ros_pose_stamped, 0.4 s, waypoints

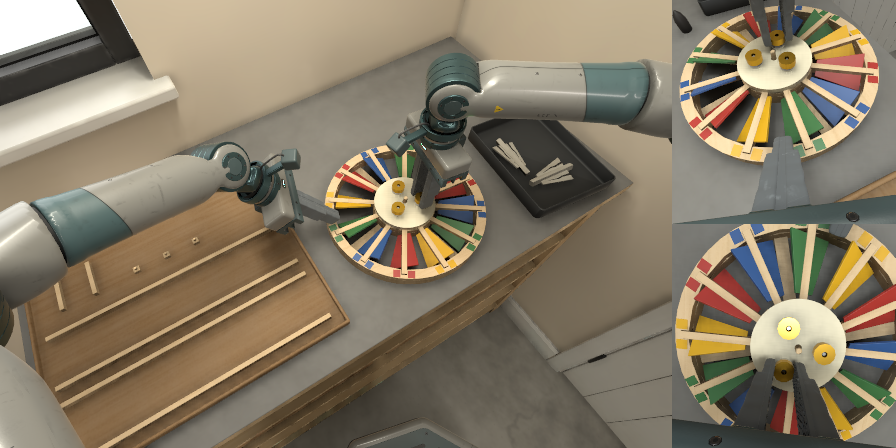R 620 -136 922, 0 0 -100, 99 11 0, 23. L 640 43 904, -3 -62 -79, -100 5 0, 0. Base. Camera 248 128 1549, 50 -12 -86, -28 -96 -3
right_pose: {position: {x: 0.6204, y: -0.1364, z: 0.9220}, orientation: {x: -0.668, y: -0.744, z: -0.001, w: 0.001}}
right_gripper: {position: 0.0230}
left_pose: {position: {x: 0.6395, y: 0.0429, z: 0.9038}, orientation: {x: 0.652, y: -0.684, z: 0.227, w: 0.236}}
left_gripper: {position: 0.0000}
base: {forward: 0.0000, left: 0.0000, turn_left: 0.000}

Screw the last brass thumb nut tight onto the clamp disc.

right_pose: {position: {x: 0.6216, y: -0.1363, z: 0.9219}, orientation: {x: -0.669, y: -0.743, z: 0.000, w: 0.001}}
right_gripper: {position: 0.0380}
left_pose: {position: {x: 0.6388, y: 0.0430, z: 0.9003}, orientation: {x: 0.652, y: -0.685, z: 0.224, w: 0.235}}
